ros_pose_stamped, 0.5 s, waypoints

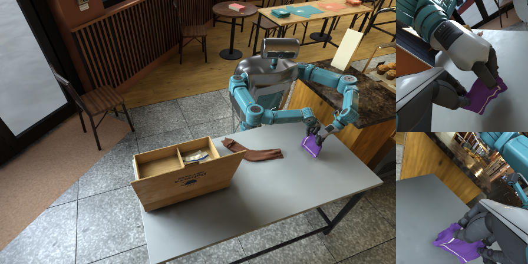R 498 84 123, 0 0 -100, 0 100 0, 1, tips 15 35 125, 21 51 126, 3 52 126. L 578 85 124, 0 0 -100, -1 100 0, 0, tips 15 -37 126, 20 -52 126, 3 -52 126. Base. Camera 1238 -887 1162, -67 22 -70, 33 94 -2
right_pose: {position: {x: 0.4983, y: 0.0845, z: 0.1226}, orientation: {x: 0.001, y: -1.000, z: -0.001, w: 0.001}}
right_gripper: {position: 0.0014}
right_thumb: {thumb_x: 0.0151, thumb_y: 0.0351, thumb_z: 0.1254}
right_index: {index_x: 0.0206, index_y: 0.0512, index_z: 0.1259}
right_middle: {middle_x: 0.0035, middle_y: 0.0517, middle_z: 0.1264}
left_pose: {position: {x: 0.5784, y: 0.0849, z: 0.1242}, orientation: {x: -0.003, y: 1.000, z: 0.001, w: 0.002}}
left_gripper: {position: 0.0002}
left_thumb: {thumb_x: 0.0153, thumb_y: -0.0366, thumb_z: 0.1257}
left_index: {index_x: 0.0203, index_y: -0.0520, index_z: 0.1259}
left_middle: {middle_x: 0.0035, middle_y: -0.0515, middle_z: 0.1264}
base: {forward: 0.0000, left: 0.0000, turn_left: 0.000}

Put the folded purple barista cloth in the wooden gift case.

right_pose: {position: {x: 0.4125, y: 0.1128, z: 0.2220}, orientation: {x: 0.002, y: -1.000, z: -0.001, w: 0.001}}
right_gripper: {position: 0.0000}
right_thumb: {thumb_x: 0.0177, thumb_y: 0.0645, thumb_z: 0.1135}
right_index: {index_x: 0.0191, index_y: 0.0322, index_z: 0.1170}
right_middle: {middle_x: 0.0046, middle_y: 0.0416, middle_z: 0.1212}
left_pose: {position: {x: 0.4925, y: 0.1131, z: 0.2230}, orientation: {x: -0.003, y: 1.000, z: 0.001, w: 0.001}}
left_gripper: {position: 0.0000}
left_thumb: {thumb_x: 0.0184, thumb_y: -0.0659, thumb_z: 0.1139}
left_index: {index_x: 0.0194, index_y: -0.0341, index_z: 0.1178}
left_middle: {middle_x: 0.0046, middle_y: -0.0415, middle_z: 0.1213}
base: {forward: 0.0000, left: -0.0001, turn_left: 0.000}
